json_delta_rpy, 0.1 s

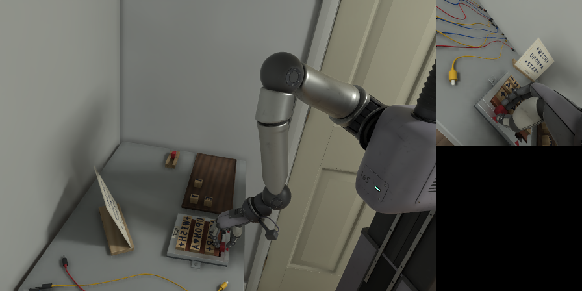R 398 -118 838, 5 -2 -100, 94 -35 5, 16, tips 12 25 104, 19 53 106, 5 53 106, -8 34 49. Base. Camera 681 500 1495, -30 -82 -48, -95 27 14

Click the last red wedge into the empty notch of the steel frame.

{"arm": {"position": {"x": -0.1, "y": 0.0, "z": 3.7}, "grip": 0.24, "thumb": {"thumb_x": -0.1, "thumb_y": -1.3, "thumb_z": -0.1}, "index": {"index_x": 0.9, "index_y": 1.7, "index_z": 0.1}, "ring": {"ring_x": 0.0, "ring_y": 0.0, "ring_z": 1.0}}}
